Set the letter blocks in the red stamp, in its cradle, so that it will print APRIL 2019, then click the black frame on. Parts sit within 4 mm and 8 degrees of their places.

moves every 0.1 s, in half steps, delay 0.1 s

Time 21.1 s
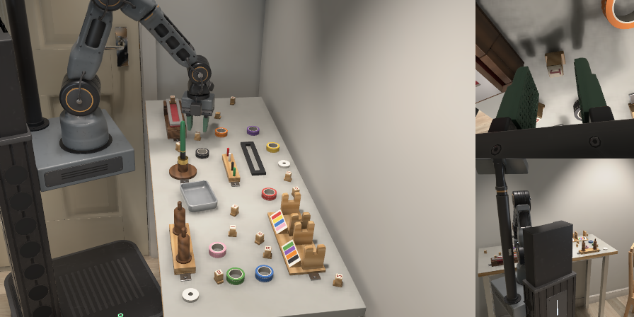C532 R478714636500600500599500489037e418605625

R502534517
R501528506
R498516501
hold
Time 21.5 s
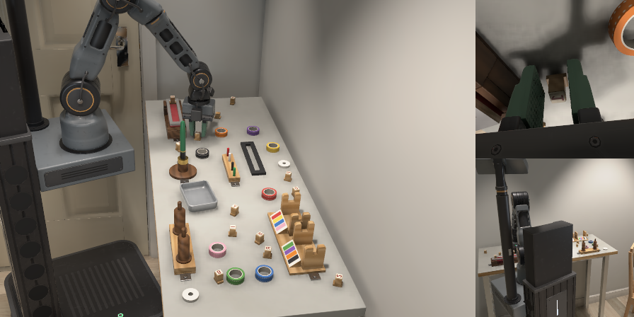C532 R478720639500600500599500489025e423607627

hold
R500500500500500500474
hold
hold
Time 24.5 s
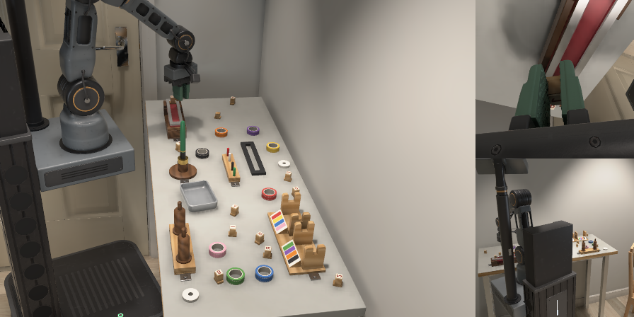C532 R462699660501600499422500437013e401601626

R474504533500558500500
R477510530500548500500
R481516525500538500500
R489512514501522502500
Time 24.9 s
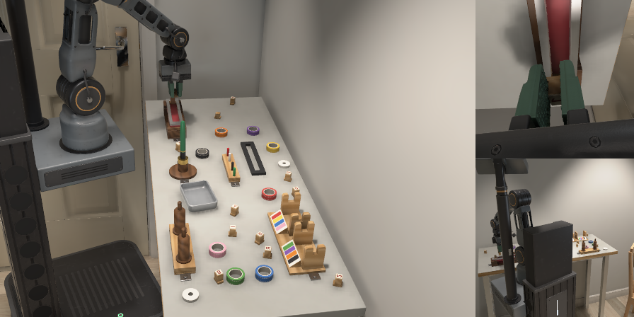C532 R457700667501600499404500473013e401601627

hold
hold
hold
R500506500
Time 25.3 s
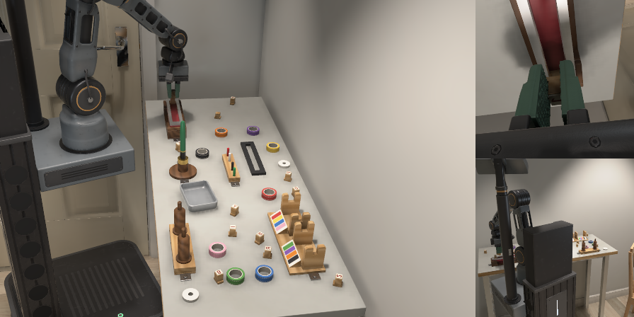C532 R455702669500600499402499482013e402601628

R500514500
R501522502
R501522502
R500520500
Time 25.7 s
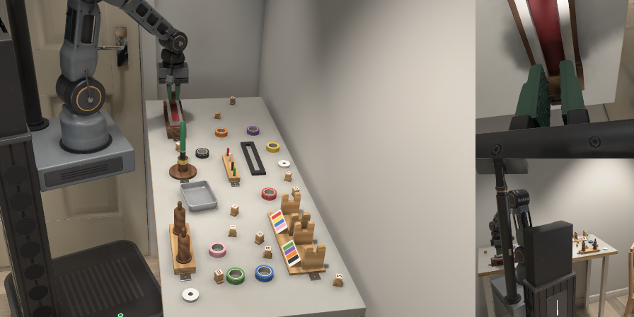C532 R456704669500600499402499482013e404602629

R500514500
R500512500
R501510502
R499508503
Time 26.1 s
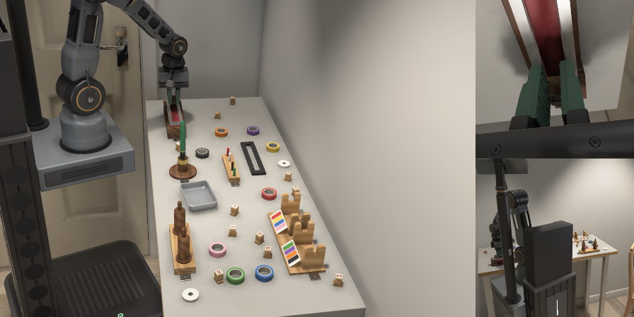C532 R456708669500600499402499482013e406602631

R499508503
hold
hold
hold
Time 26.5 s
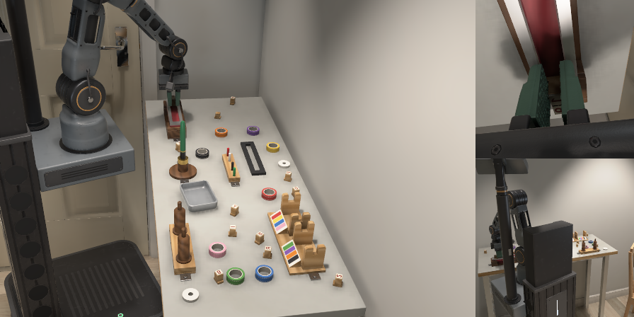C532 R455709669500600499402499482013e407602632

R500500500499500498512
hold
hold
hold
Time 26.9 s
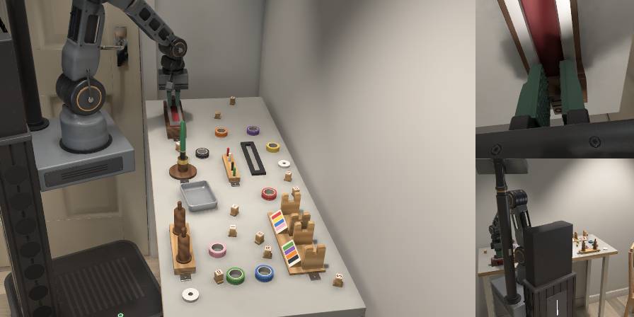C532 R455709669500600499402500482013e406602632

hold
hold
hold
R500484500
